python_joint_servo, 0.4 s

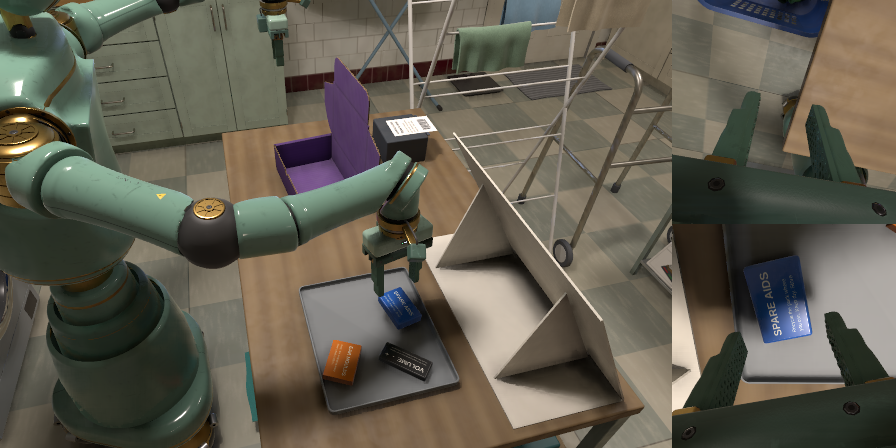R joints 93 46 -87 61 113 -106 131, 605 -430 71, 1 -12 -99, -99 -13 0, 63. L joints 102 44 -81 76 133 -126 73, 581 315 181, 0 1 -100, -6 -100 -1, 38. Torso joints 282. Base. Camera 324 -924 726, 24 70 -68, 95 -32 0
right.servo_j([1.628, 0.807, -1.510, 1.057, 1.979, -1.855, 2.280])
right.gripper.move(0.063)
left.servo_j([1.786, 0.771, -1.418, 1.328, 2.323, -2.192, 1.267])
left.gripper.move(0.038)
torso.move(0.282)
base.move(0.000, 0.000, 0.000)

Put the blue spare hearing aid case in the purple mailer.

right.servo_j([1.539, 0.789, -1.497, 0.974, 1.901, -1.736, 2.181])
